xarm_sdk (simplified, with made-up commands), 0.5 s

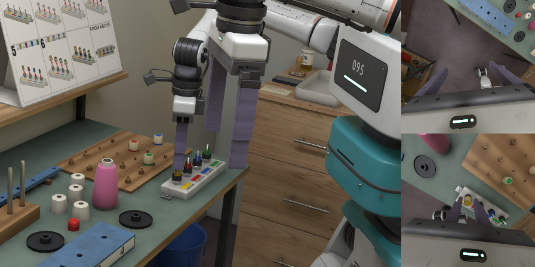R 434 -225 79, 0 0 -100, -24 -97 0, 35. L 496 290 342, 0 0 -100, 0 -100 0, 128. Camera 775 1157 696, -25 -90 -36, -97 23 11
right.set_servo_cartesian([433.6, -224.7, 79.0, -179.8, 0.2, -14.1])
right.set_gripper_position(231)
left.set_servo_cartesian([496.4, 290.2, 341.8, 180.0, 0.0, 0.0])
left.set_gripper_position(850)

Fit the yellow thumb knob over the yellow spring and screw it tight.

right.set_servo_cartesian([434.3, -224.0, 78.9, -180.0, 0.2, 41.7])
left.set_servo_cartesian([496.4, 290.1, 341.9, 180.0, 0.0, 0.0])
